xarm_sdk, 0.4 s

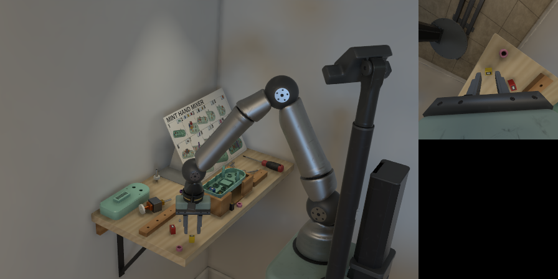R 413 175 52, 0 0 -100, 80 59 0, 31. Base. Camera -376 1331 1080, 48 -75 -44, -83 -55 4
arm.set_servo_cartesian([413.4, 175.4, 51.6, -179.8, -0.2, 126.5])
arm.set_gripper_position(238)
base.move(0.0, 0.0, 0.0)

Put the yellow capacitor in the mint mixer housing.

arm.set_servo_cartesian([413.2, 175.9, 39.4, -179.9, -0.2, 126.0])
base.move(0.0, -0.1, 0.0)
